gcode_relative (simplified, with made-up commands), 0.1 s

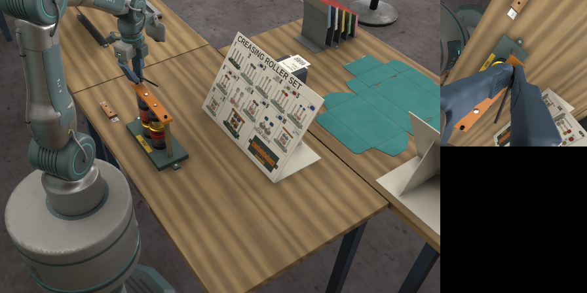R 382 156 207, -1 3 -100, 98 18 -1, 4. Base. Camera -264 -873 1111, 49 50 -71, 71 -70 0

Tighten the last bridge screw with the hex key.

G91 G1 X-1.3 Y0.1 Z0.0 A0.0 B-0.2 C-11.7 S0.0
